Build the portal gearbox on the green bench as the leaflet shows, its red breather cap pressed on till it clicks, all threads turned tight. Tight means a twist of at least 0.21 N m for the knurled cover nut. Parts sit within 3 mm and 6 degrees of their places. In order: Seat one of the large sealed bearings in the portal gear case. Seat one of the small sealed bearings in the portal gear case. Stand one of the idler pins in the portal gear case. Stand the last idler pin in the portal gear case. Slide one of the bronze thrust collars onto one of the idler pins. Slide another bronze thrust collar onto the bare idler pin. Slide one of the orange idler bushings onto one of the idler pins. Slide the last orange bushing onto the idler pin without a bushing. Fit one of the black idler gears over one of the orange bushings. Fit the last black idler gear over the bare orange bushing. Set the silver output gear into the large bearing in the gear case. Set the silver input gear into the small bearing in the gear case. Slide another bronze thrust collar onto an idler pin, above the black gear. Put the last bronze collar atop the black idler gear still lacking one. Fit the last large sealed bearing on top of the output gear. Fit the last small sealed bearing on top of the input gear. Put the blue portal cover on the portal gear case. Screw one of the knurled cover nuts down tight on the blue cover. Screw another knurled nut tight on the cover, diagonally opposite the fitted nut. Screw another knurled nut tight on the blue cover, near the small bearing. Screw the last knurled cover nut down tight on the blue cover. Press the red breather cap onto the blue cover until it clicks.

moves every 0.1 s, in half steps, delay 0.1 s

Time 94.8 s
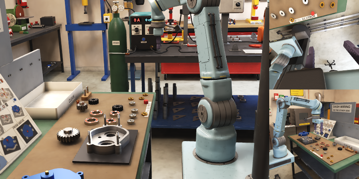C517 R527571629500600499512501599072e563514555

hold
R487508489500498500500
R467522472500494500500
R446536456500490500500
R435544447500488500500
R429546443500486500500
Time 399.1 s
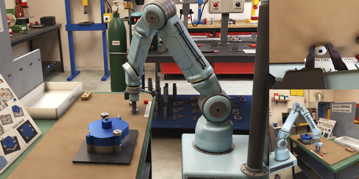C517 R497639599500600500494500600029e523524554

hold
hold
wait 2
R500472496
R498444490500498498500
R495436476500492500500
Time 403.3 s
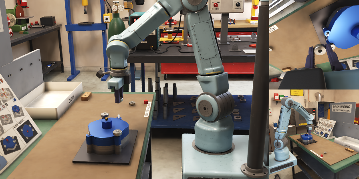C517 R484607553500600500473500404029e554513562

R500498494500488500500e497504522
R498498492500486500500e495506528
R495494486500476498500e490514551
R495492480500462498500e482524577
R495492478500458500500e472534593
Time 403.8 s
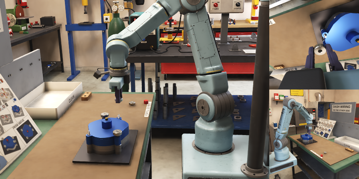C517 R484605550501600500491500400029e551516574

R493496478500460500500e463546598
R493518482500478500500e457544572
R495536484
R498534490500498500500
R500520496
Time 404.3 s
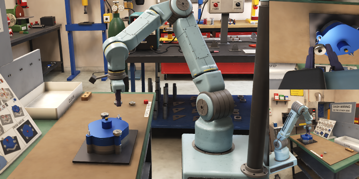C517 R482609545501600500514500401029e542525589

hold
hold
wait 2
R500502500
R500506500
R498510500
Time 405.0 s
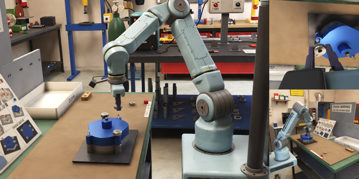C517 R482611545500600500514500401029e541525589

R500510502
R500510502
R500510500
R500512500
R500510500
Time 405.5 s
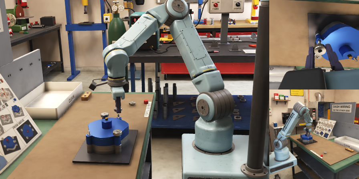C517 R482614545501600500514500401029e539526589

R500510500
R500510500
R500510500
R500510500
R500514500
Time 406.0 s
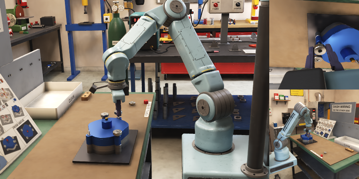C517 R482617545501600500514500401029e538527590

R500512500
R498508502
hold
hold
R504504502500546502500
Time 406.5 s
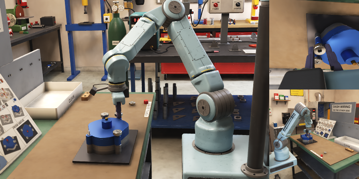C517 R482619545501600500514500401027e537527590

R510502500500590502500
R514502497500610502500
R514502495500612500500
R512502493500612500500
R510502492500612500500
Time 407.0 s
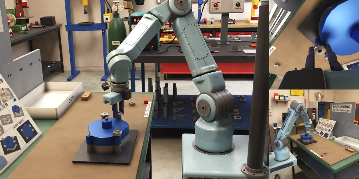C517 R485619544499600500427499432027e543520577

R508502492500612500500
R508502490500614500500
R504502490500610500500e504490462
R501502488498610500500e500492468
R500502490498608500500e501494470
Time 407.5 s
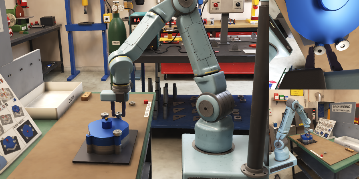C517 R486619540499600500404499529027e545516565

R498502490500610500500e499496470
R498502492500610498500e495498474
R496502492498610498500e493498478
R494502494498610500500e493498480
R494502496498608498500
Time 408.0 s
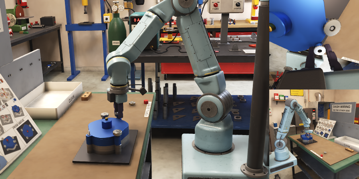C517 R484619538499600500475499597027e543515558

R494502498498608498500
R494502500498608498500
R494502502498610498500
R494502504498612498500
R496500506498612498500
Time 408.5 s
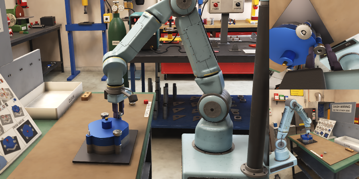C517 R480619539500600501569499572027e541515554

R496500508498612500500
R498502508498614500500
R500502510496612500500
R504502510496610500500e506498496
R504502510498608500500e506498496
